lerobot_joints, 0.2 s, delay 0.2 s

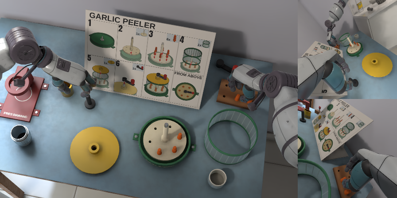R joints 61 63 -67 79 97 -40 -36, 710 -464 79, 0 0 -100, 79 61 0, 26, tips 21 35 153, 30 81 154, 6 81 154. L joints 60 43 -60 104 82 -64 -38, 594 66 154, 0 -1 -100, -7 100 -1, 32, tips 22 -32 153, 30 -84 154, 6 -85 154. Torso joints 544. Camera 33 -260 1387, 42 7 -91, 16 -99 0
{"right_j1.pos": 61.1, "right_j2.pos": 63.0, "right_j3.pos": -67.1, "right_j4.pos": 78.8, "right_j5.pos": 97.3, "right_j6.pos": -40.0, "right_j7.pos": -36.3, "right_grip.pos": 22, "right_thumb_x.pos": 21.1, "right_thumb_y.pos": 34.7, "right_thumb_z.pos": 152.9, "right_index_x.pos": 29.7, "right_index_y.pos": 80.8, "right_index_z.pos": 154.4, "right_middle_x.pos": 6.1, "right_middle_y.pos": 80.9, "right_middle_z.pos": 154.5, "left_j1.pos": 59.6, "left_j2.pos": 42.8, "left_j3.pos": -60.5, "left_j4.pos": 104.3, "left_j5.pos": 82.2, "left_j6.pos": -63.9, "left_j7.pos": -38.0, "left_grip.pos": 27, "left_thumb_x.pos": 21.5, "left_thumb_y.pos": -31.8, "left_thumb_z.pos": 152.7, "left_index_x.pos": 29.9, "left_index_y.pos": -84.0, "left_index_z.pos": 154.4, "left_middle_x.pos": 5.9, "left_middle_y.pos": -84.7, "left_middle_z.pos": 154.1, "t1.pos": 544.0}

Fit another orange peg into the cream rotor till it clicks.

{"right_j1.pos": 59.5, "right_j2.pos": 61.6, "right_j3.pos": -66.8, "right_j4.pos": 76.7, "right_j5.pos": 97.8, "right_j6.pos": -38.7, "right_j7.pos": -38.4, "right_grip.pos": 13, "right_thumb_x.pos": 21.1, "right_thumb_y.pos": 38.7, "right_thumb_z.pos": 152.9, "right_index_x.pos": 29.7, "right_index_y.pos": 74.4, "right_index_z.pos": 154.5, "right_middle_x.pos": 6.1, "right_middle_y.pos": 73.8, "right_middle_z.pos": 154.5, "left_j1.pos": 59.6, "left_j2.pos": 42.8, "left_j3.pos": -60.5, "left_j4.pos": 104.3, "left_j5.pos": 82.2, "left_j6.pos": -63.9, "left_j7.pos": -38.0, "left_grip.pos": 27, "left_thumb_x.pos": 21.0, "left_thumb_y.pos": -31.2, "left_thumb_z.pos": 152.7, "left_index_x.pos": 30.0, "left_index_y.pos": -84.3, "left_index_z.pos": 154.0, "left_middle_x.pos": 5.9, "left_middle_y.pos": -84.7, "left_middle_z.pos": 154.1, "t1.pos": 544.0}
